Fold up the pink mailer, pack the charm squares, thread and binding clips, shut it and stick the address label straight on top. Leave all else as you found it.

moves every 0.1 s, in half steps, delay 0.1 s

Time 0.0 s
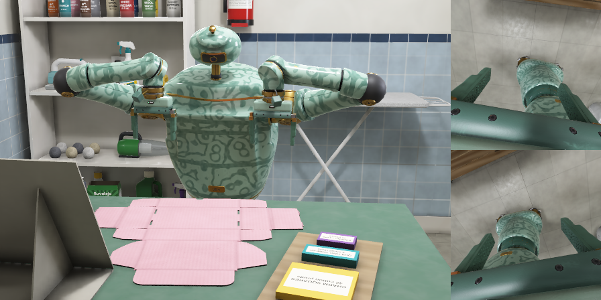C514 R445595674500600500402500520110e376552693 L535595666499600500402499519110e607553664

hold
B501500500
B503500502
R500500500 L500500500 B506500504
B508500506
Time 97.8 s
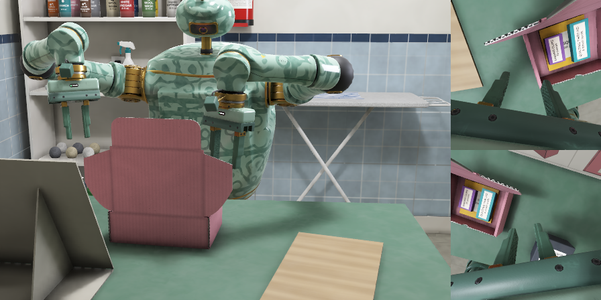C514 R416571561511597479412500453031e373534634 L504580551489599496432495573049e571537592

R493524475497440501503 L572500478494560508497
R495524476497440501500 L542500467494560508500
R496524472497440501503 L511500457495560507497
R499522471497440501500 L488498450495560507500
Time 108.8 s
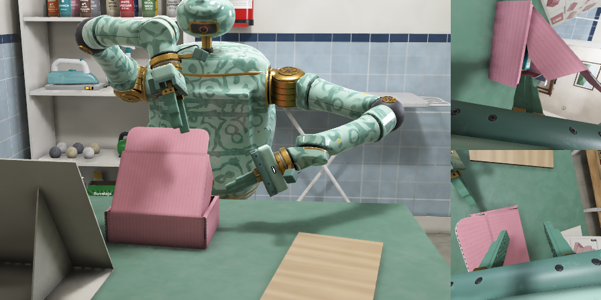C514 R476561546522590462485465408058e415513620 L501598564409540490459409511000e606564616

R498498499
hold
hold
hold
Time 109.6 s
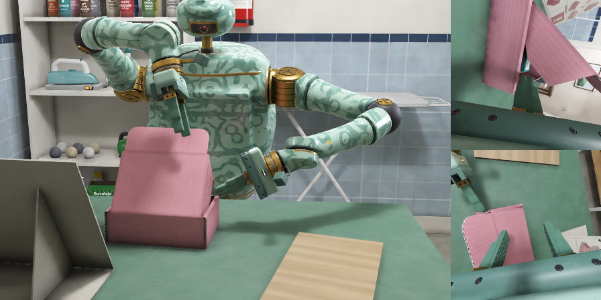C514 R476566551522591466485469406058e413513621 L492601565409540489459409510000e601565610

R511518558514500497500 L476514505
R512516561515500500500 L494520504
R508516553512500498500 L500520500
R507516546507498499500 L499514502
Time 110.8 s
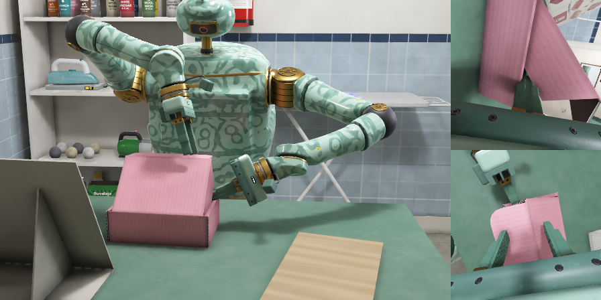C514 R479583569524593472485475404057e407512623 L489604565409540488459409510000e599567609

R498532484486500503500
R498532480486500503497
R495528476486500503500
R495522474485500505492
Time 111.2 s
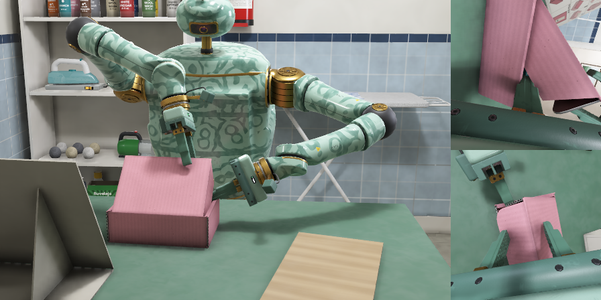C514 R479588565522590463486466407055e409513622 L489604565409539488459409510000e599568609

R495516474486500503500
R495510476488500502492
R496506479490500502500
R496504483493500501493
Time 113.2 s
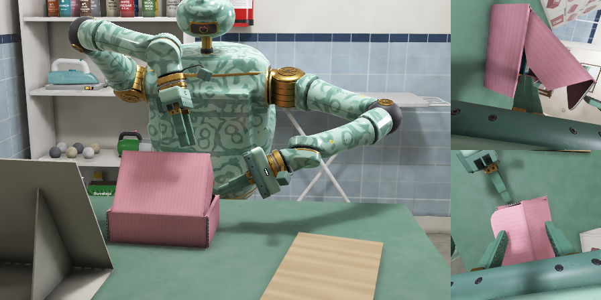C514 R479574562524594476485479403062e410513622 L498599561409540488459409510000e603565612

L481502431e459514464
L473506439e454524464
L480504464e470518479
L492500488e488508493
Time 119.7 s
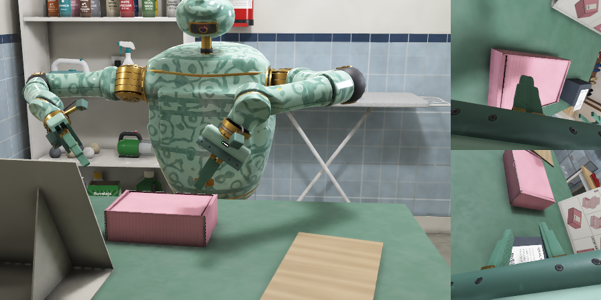C514 R405593607560552439488430430043e353560710 L484591546446584493417448518000e573541592

R463498563490494494500 L494498498500502496500
R466498557491494496500 L494498498500502496500
R477498536494496498500
R492500514e510514508
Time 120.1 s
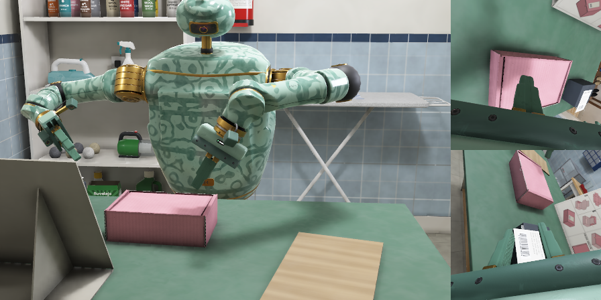C514 R398592618564545437488426434040e361567725 L483590546448585494415450519000e570540591

hold
hold
R497524501
R494546500 L500498500
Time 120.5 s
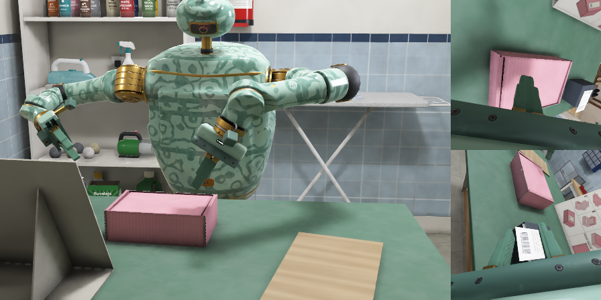C514 R398594618564545438488426434040e361569725 L483590546448585494415450519000e570540591

R492552494
R492542488
R494524478
R493508469
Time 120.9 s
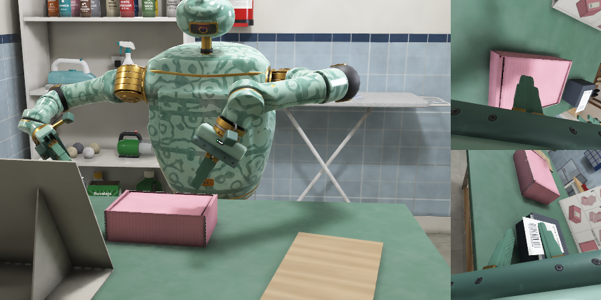C514 R397603615565545438488426434040e359569721 L483590545448585494415450519000e570540591

R490500466
R493498469
R497498481
R499500493
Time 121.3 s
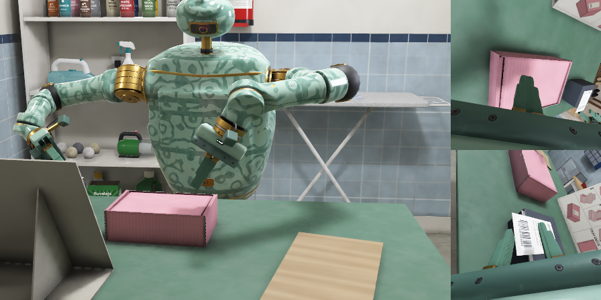C514 R395603610565545438488426434040e356567715 L483590545448585493415450519000e570540591

R498500495499502502494
L500500500
hold
hold
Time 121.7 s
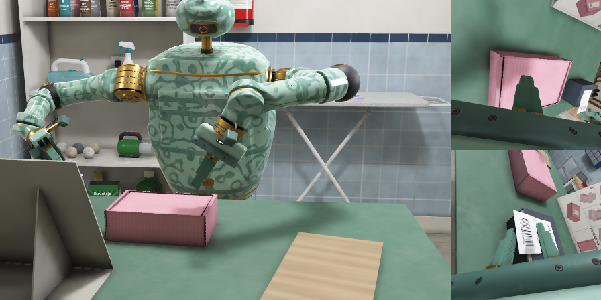C514 R395604609564546438488426434034e356566714 L483590545448585494415450519000e570540591

hold
R501498503500500500466
hold
hold
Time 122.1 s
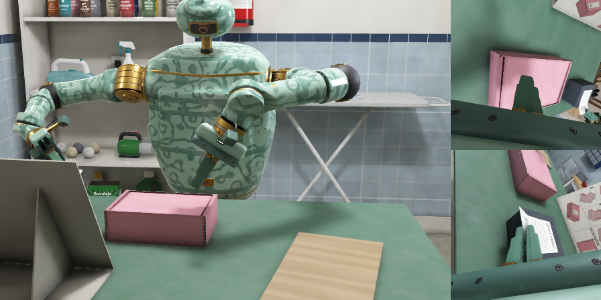C514 R395603608564545438488426434000e356566714 L483590545448585494415450519000e570540591

hold
hold
hold
R505494524
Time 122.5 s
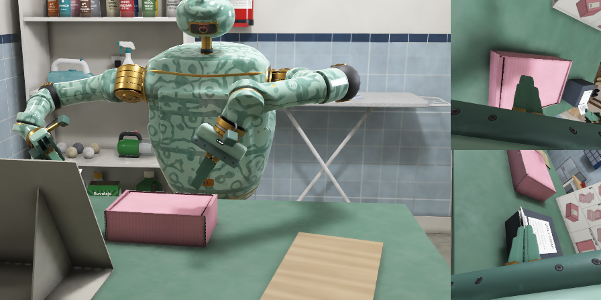C514 R395603608564545437488425434000e356566715 L483590545448585494415450519000e570540591

R509482541500500500500
R506458533496500500500e523516540
R504434510490500502500e513512521
R509416484486498503500
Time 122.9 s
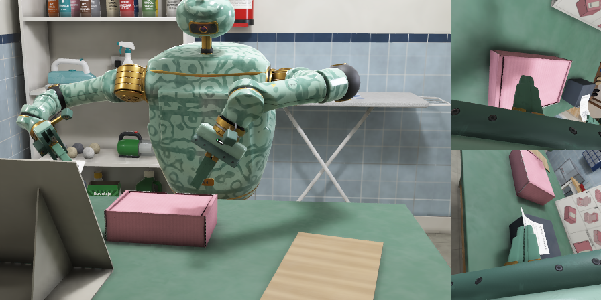C514 R396595614563544436489423437000e359569722 L483590546448585494415450519000e570540591

R517416464484498502500
R540438434487498501500
R565466410489498500500
R578488405493500501500
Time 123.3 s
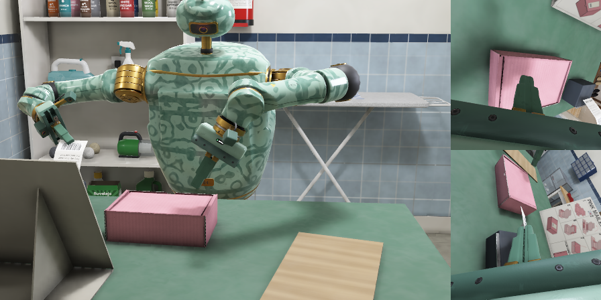C514 R404582601564538433491418444000e353562709 L483590546448585493415450519000e570540591

R581498414495500502500
R585500429494500500500
R585502440494500500500e498454389
R572502456496498500500e507466410
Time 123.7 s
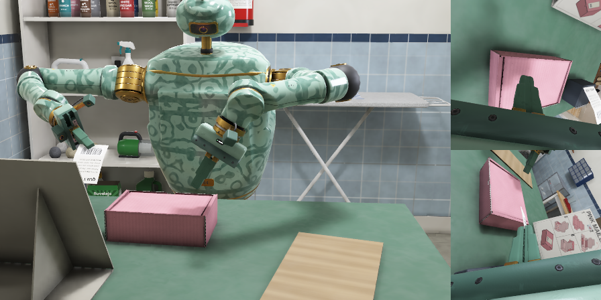C514 R422582585563537432492415447000e349548683 L483590545448585493415450519000e570540591

R558502474e508480434
R549500481498498499500
R551504480498498499500
R565506475497498501500
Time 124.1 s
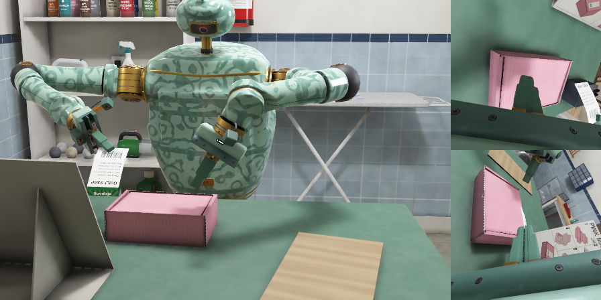C514 R434583579564536432493415448000e351548670 L483590545448585494415450519000e570540591

R579506472496500500500
R585504468494500500500
R584506459
R583506446496498500500
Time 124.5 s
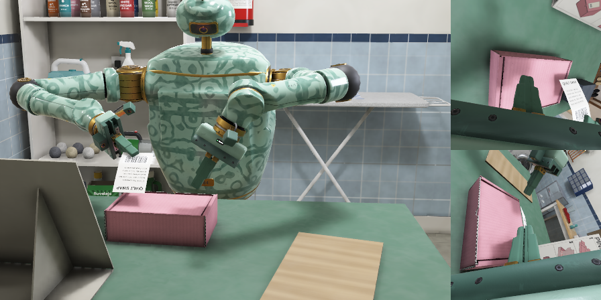C514 R451584572565533431493413451000e357559653 L483590545448585493415450519000e570540591

R571506443
R540504467497500501500
R513500490
hold
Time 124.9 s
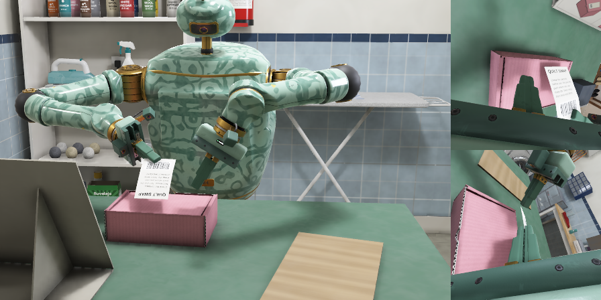C514 R461585565565532431494412453000e364563642 L483590545448585494415450519000e570540591

R499500502
R500506506
R495520524
R492532536500498500500 L490500502
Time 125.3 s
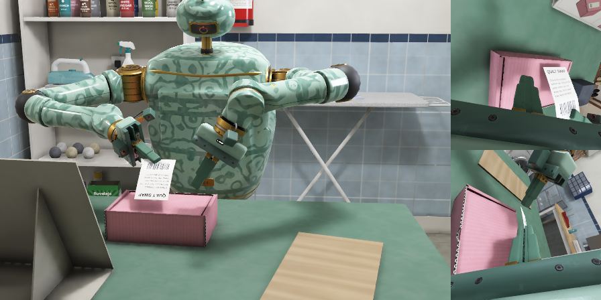C514 R461587566565532431494412453000e363564643 L483590545448585494415450519000e570540591

R495536528 L462506504
R499538517 L436514504
R501542513 L425518504e434500486
R502546516 L427518504
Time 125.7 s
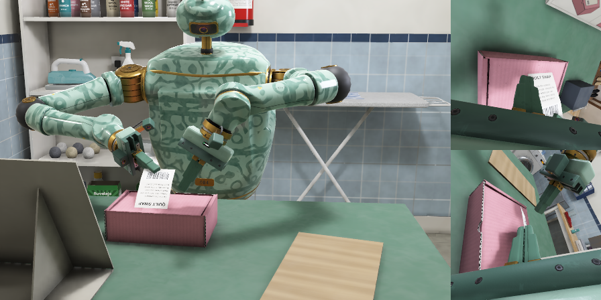C514 R460595571566532432494412453000e363571647 L471593546448585494415450519000e561541588

R502546516 L432520507
R502540512 L440526508
R502524505 L445530508
L453532509
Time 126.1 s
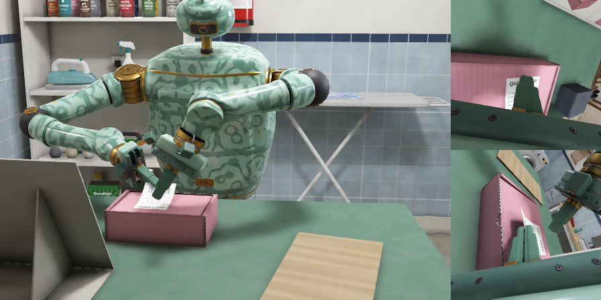C514 R460603573566532432494412453000e363577650 L458599547448585494415450519000e549544587

L474532506
L492530503
L502518501
hold
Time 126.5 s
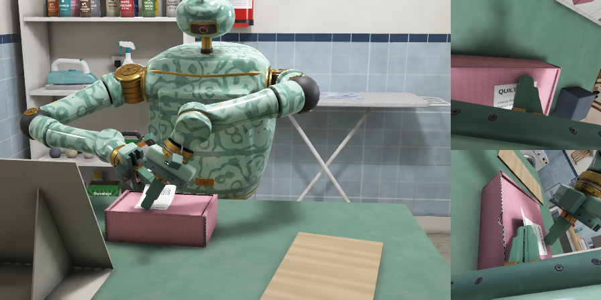C514 R460603573565532432494412453000e363577650 L455603547448585493416450519000e546546586

hold
R499496502500500500515
R500492504
R502490522
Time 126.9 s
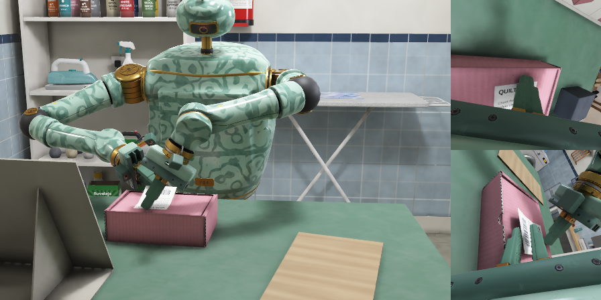C514 R461602574565532432494412453015e363577650 L455603547448585493416450519000e546547586

R500488537500500500507 L502508501
R477478534 L501490503
R448470522500500500509 L501476507
R424468510 L503482523
